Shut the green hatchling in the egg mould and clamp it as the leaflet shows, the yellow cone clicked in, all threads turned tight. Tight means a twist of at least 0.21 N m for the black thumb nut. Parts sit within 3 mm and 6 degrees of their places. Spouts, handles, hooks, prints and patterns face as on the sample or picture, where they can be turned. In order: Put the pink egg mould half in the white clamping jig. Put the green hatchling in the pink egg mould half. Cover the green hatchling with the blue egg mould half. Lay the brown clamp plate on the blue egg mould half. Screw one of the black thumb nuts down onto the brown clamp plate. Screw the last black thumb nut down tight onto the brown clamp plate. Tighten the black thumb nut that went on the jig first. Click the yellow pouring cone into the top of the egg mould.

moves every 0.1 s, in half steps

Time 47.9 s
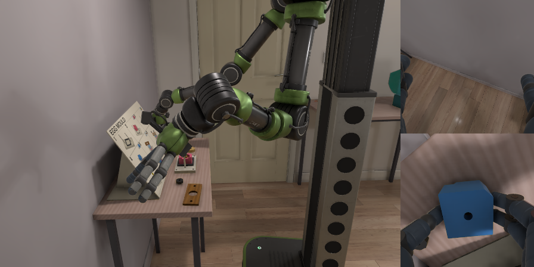C521 R440634591502600500588498453048t500468645i512533646m488533646e534547569 L465572368436561453465531588126t500575645i512426647m488426647e561564438

R511436495500498500500i500486497
R526414485500494500500
R547398469500490500500
R570394446500484500500
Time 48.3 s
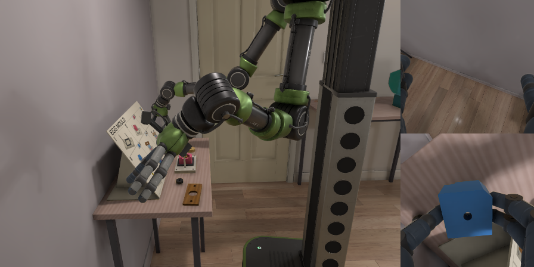C521 R444621588501600500590499455047t500468645i512532646m488532646e542553567 L465572368436561453465531588126t500575645i512426647m488426647e561564438

R589400424499478498500
R598410406499474498500
R600422390499472498500
R594432378499472498500
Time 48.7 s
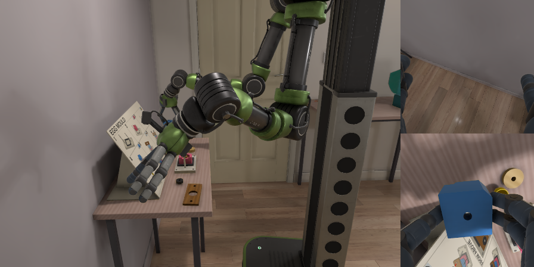C521 R459606574501600500595499468047t500468645i512532646m488532646e558561562 L465572368436561453465530588126t500575645i512426647m488426647e561564438

R586438369499472498500
R576444361497472499500
R566446358497472499500
R557454359497472499500
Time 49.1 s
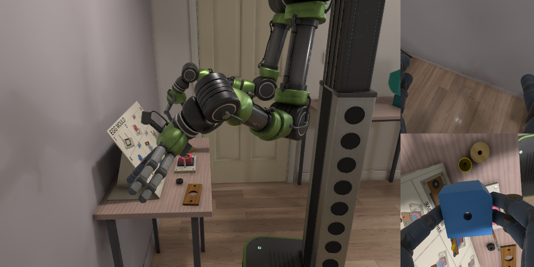C521 R470597552501600500599499483047t500468645i512532646m488532646e570564558 L465572368436561453465531588126t500575645i512426647m488426647e561564438

R547466365497474499500
R537488382499478498500
R527516403500480500500
R518548426500484500500
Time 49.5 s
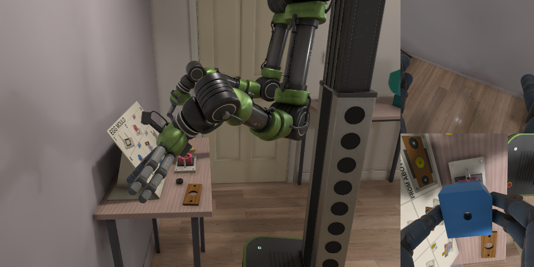C521 R476596533502600500600498496047t500468645i512532646m488532646e573564555 L465572368436561453465530588126t500575645i512426647m488426647e561564438

R512582446500488500500
R510600465500492500500
R507608481
R505596489
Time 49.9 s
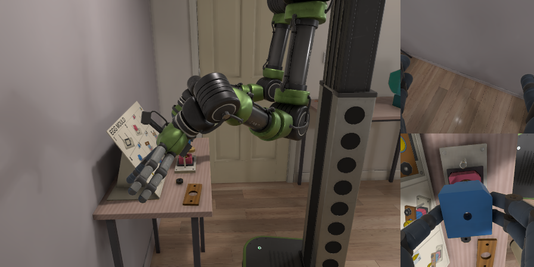C521 R477612527502600501600498500047t500468645i512532646m488532646e575565555 L465572368436561453465530588126t500575645i512426647m488426647e561564438

R503574498
R503548501
hold
hold
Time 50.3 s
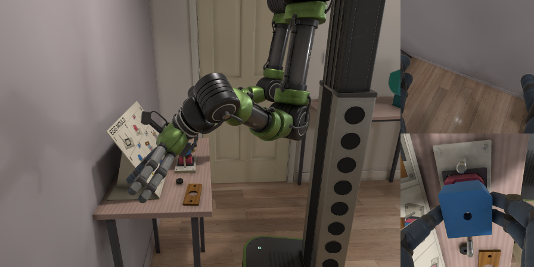C521 R477620527502600501600498500047t500468645i512532646m488532646e576565555 L465572368436561453465530588126t500575645i512426647m488426647e561564438

hold
hold
R500502500500498500500
R500508500
R500510500
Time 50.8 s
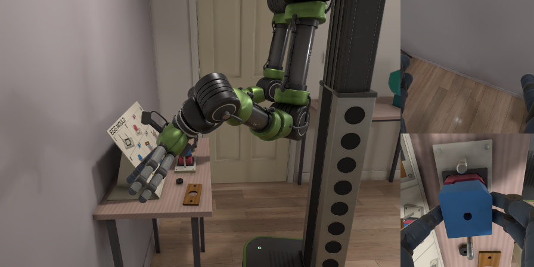C521 R477621527502600501600498501047t500468645i512532646m488532646e576565555 L465572368436561453465530588126t500575645i512426647m488426647e561564438

R500510500
R501512502
R503514501
R504512502
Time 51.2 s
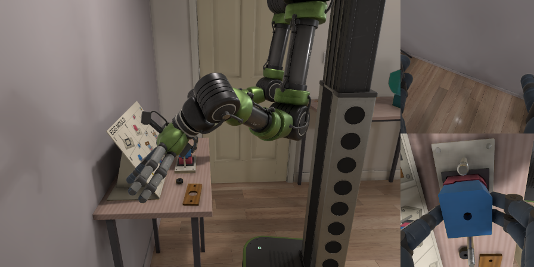C521 R477623526502600501600498501047t500468645i512532646m488532646e576565555 L465572368436561453465530588126t500575645i512426647m488426647e561564438

hold
hold
R501498502
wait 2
Rt500508499i500494499m500494499
Rt500499500i500499500m500499500
Rt500499500i500501500m500502500
